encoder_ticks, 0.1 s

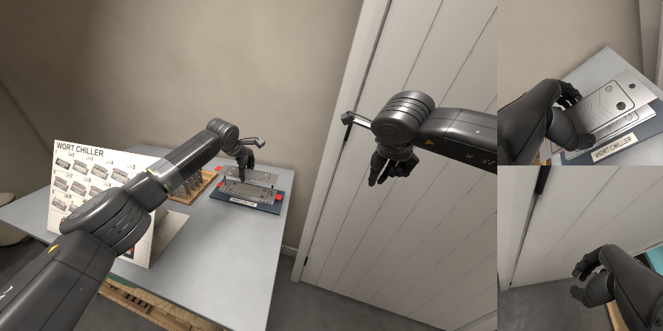R joints 131 50 -103 93 -110 100 -88, 589 -352 193, 0 0 -100, 56 -83 0, 14, tips 15 32 124, 24 61 126, 6 61 125, -10 40 66, -22 39 60. L joints 100 8 -66 50 63 -69 21, 733 13 117, -2 -7 -100, -94 34 0, 65, tips 15 -7 125, 21 -88 126, 4 -88 125, -13 -87 122, -27 -82 111. Torso joints 140. Base. Head 1 18. Camera 211 -1 475, 85 1 -53, 1 -100 0
3535,2614,878,3104,802,3191,1048,14,15,32,124,24,61,126,6,61,125,-10,40,66,-22,39,60,3191,2136,1294,2620,2769,1259,2288,65,15,-7,125,21,-88,126,4,-88,125,-13,-87,122,-27,-82,111,140,0,0,2048,2055,2256

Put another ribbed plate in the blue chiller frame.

3535,2614,878,3104,802,3191,1048,14,16,32,124,24,61,126,6,61,125,-10,40,66,-21,39,60,3186,2136,1293,2620,2766,1263,2288,50,15,-26,123,21,-78,126,5,-81,124,-12,-85,122,-28,-85,109,140,0,0,2048,2055,2256
